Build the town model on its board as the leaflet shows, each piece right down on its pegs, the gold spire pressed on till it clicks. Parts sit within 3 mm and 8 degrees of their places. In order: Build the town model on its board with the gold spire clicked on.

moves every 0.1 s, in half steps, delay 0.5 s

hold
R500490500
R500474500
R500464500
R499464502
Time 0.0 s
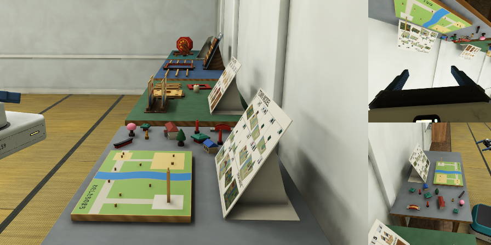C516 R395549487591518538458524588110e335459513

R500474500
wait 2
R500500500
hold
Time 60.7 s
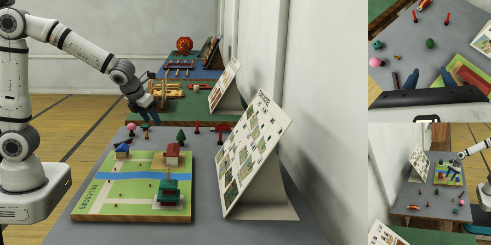C516 R473592582538585537571499429056e367502555

R479512618500474500500
R479512618500474500500
R479514618499476502500
R479518614499476502500
R483530598500480500500
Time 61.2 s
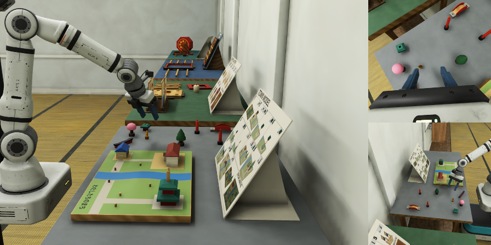C516 R467595612528586543585499447056e373502559

R489540574500484500500
R495546543502490501500
R499542518
R501526503
R500510500
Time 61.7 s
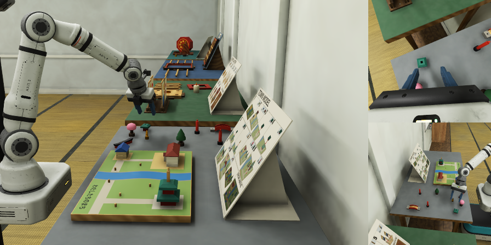C516 R461600644516587547595499469056e383506571

hold
hold
R496520498
R494540494
R495550497
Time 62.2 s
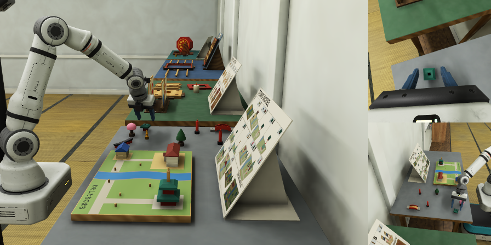C516 R459609651513587548597500474056e388508576

R498542499
R498528499
hold
hold
hold
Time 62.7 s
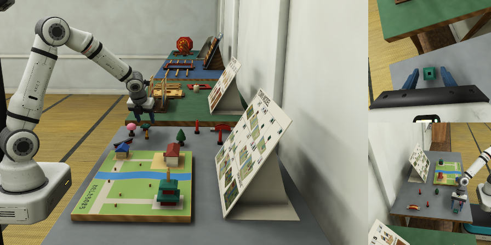C516 R459613651513587548597500474056e389509577

R500500500500500500460
R500498500500500500460
R500500500500500500460
hold
R500500500
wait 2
R500500500500500500460
R500500500500500500460
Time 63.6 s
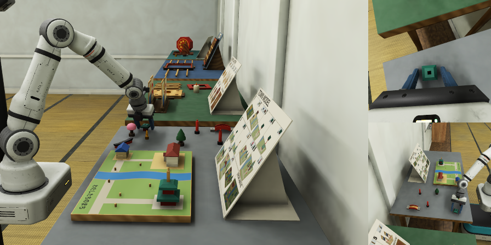C516 R458619651513587548597500474056e392510578

R500500500500500500464
hold
hold
R501480498
R501460494
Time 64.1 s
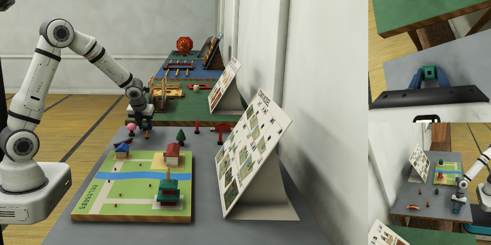C516 R459619651513587548597500474035e392510578

R505448471500506500500
R510452444500512500500
R516458420500518500500
R520464406498520499500
R521472395497522501500
R522476389499524502500
R523480387500526500500
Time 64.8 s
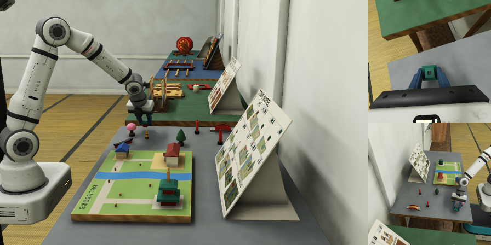C516 R459611647514587548596500472035e387507573

R522482384498524499500
R522482384498524499500
R522484384498524499500
R524484385498526499500
R524482385499526502500
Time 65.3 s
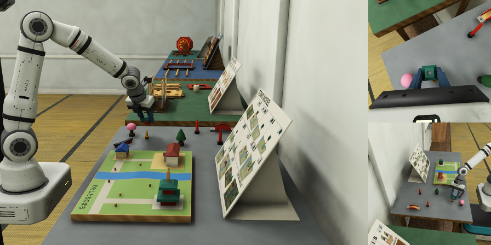C516 R464603625522587545590500456035e379504564

R522484384499526502500
R522484384498524499500
R522484384498524499500
R522482384498526499500
R523482383497526501500
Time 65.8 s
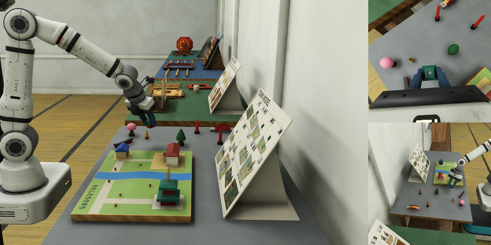C516 R471598593533586539577499436035e371502556

R522482384499526502500
R525484384500524500500
R522484384498524499500
R523484383498526499500
R522484384498526499500
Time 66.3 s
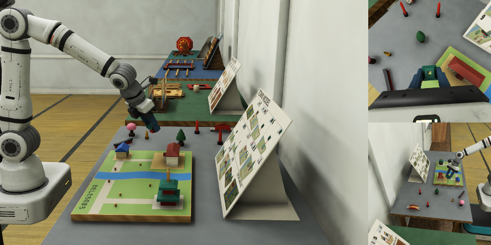C516 R476594564540586531561500421035e369502553

R523484383500526500500
R520482383500524500500
R522484384498524499500
R522484384497526501500
R522484384497526501500
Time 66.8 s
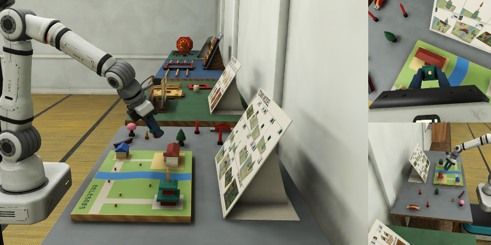C516 R481590537545586522545500411035e373503550

R520484383500524500500
R518486387501524498500
R518488391498524499500
R518494405498522499500
R515500419498518499500
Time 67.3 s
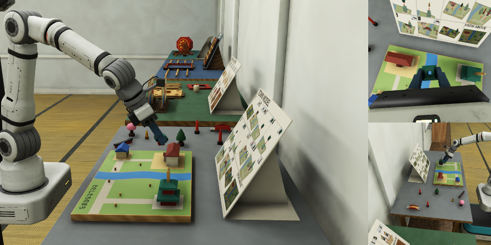C516 R487585505549587511522500402035e382505540

R510510444500512500500
R506518469500506500500
R502514488
R500504496498502499500
R500500500
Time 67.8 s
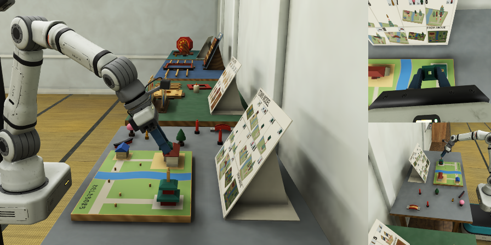C516 R492583478550586501502500400035e391510530

hold
hold
R499504502
R499508502
R501510503
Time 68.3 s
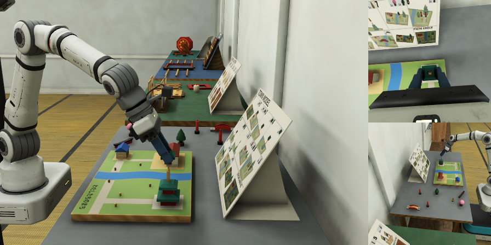C516 R493585472550586498498499400035e392511528

R501510503
R500510500
R498510499
R498510499
R500510500
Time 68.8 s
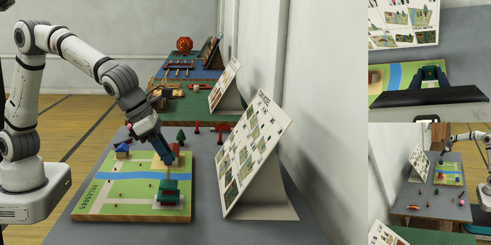C516 R493587472550586498498499400035e393511528

R500512500
R500512500
R500512500
R500512500
R500514500
